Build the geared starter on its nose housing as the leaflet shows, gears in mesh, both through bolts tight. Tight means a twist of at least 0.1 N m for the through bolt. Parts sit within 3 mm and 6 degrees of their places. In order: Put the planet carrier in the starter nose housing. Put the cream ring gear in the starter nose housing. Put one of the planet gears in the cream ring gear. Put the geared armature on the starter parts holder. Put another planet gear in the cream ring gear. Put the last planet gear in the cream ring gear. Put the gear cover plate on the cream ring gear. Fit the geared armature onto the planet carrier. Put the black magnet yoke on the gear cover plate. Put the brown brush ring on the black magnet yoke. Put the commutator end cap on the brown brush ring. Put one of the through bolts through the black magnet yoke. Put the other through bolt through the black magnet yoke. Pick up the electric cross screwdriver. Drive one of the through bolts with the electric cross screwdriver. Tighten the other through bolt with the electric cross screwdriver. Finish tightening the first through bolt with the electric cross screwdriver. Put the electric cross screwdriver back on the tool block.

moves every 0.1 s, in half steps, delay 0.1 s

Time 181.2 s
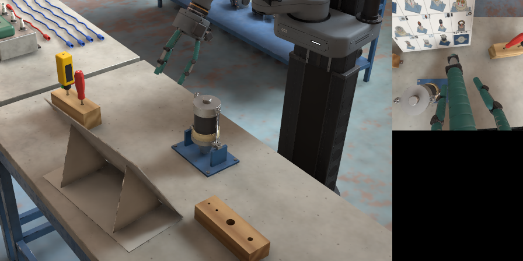C536 R483732641456581460410465527083e545629698

R414508552470542487500
R408508553466544486500
R409508557466544486500
R409510557464544486500
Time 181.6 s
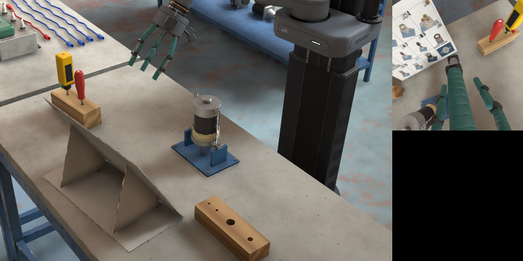C536 R464735653451576459423483561083e534637711

R406512554464542486500
R406512555464542486500
R406512555462542487500
R405514558462542487500
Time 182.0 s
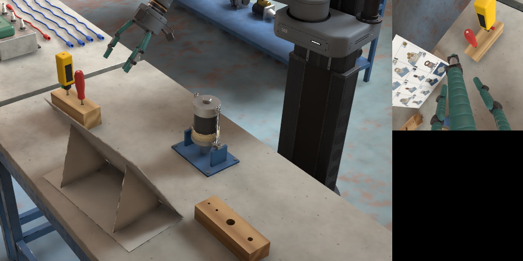C536 R442738667444570456451514586083e524653725

R407514557462540487500
R404516556459540485500
R406518555459538485500
R410520555457538486500e452556530
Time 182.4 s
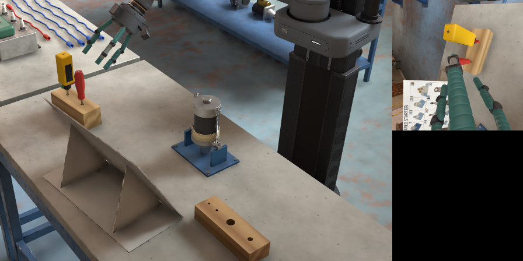C536 R424741678439565455477541589083e517662731

R419520548457538486500e457554525
R440516533457536486500
R463512519464530488500
R484504510482516494500
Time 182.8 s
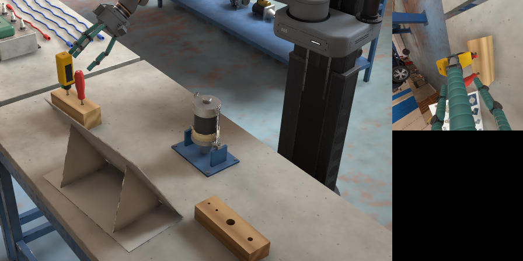C536 R409746687434558452509569571083e507674737

R495500503
hold
hold
R494506491
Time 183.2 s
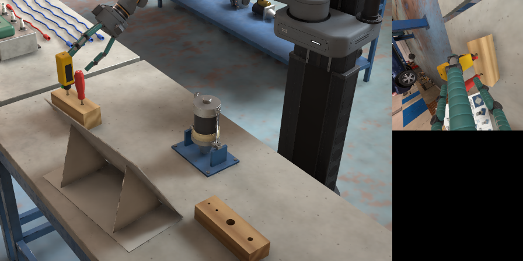C536 R408746688434558452511571570083e507675737

R488512484
R480520478498500500500
R474524479
R468526479
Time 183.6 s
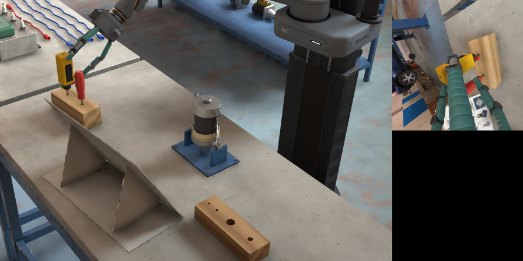C536 R404749684434557452511571569083e503680734

R465528475
R467530475
R470524478
R476518485
